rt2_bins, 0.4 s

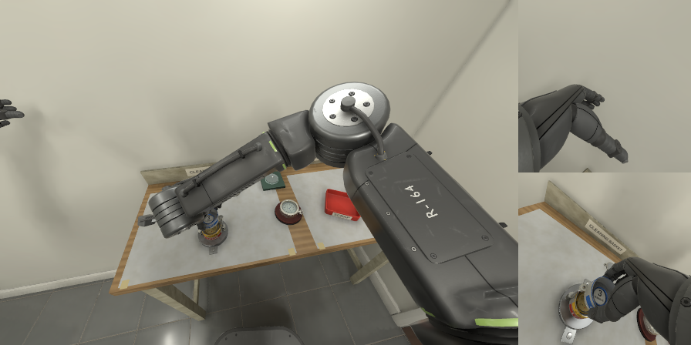R 403 140 97, 0 0 -100, 100 -5 0, 52, tips 12 8 105, 17 71 105, 4 73 106, -10 69 102, -23 69 92. L 500 502 366, 79 -58 -22, -58 -81 3, 81, tips 13 10 103, 18 -89 104, 3 -90 105, -11 -90 102, -24 -88 86. Base. Camera 135 0 520, 72 -3 -69, -3 -100 0

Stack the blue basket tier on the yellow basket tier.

0 128 128 121 128 128 128 138 128 128 128 128 128 128 128 128 128 128 128 128 128 128 128 128 128 128 128 128 128 0 128 128 128 128 128 128 128 128 128 128 128 128 128 128 128 128 128 128
